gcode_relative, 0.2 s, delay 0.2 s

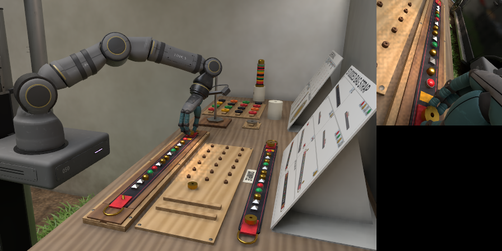R 443 243 817, 0 0 -100, -41 -91 0, 19, tips 14 24 105, 20 56 105, 6 55 105. Base. Camera 778 -741 1140, -32 91 -28, 94 33 1

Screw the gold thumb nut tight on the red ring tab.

G91 G1 X-0.2 Y-0.2 Z0.8 A0.0 B-0.2 C23.1 S25.9
M100 (thumb) 0.0 -2.0 -0.5
M100 (middle) -0.1 1.2 -0.5
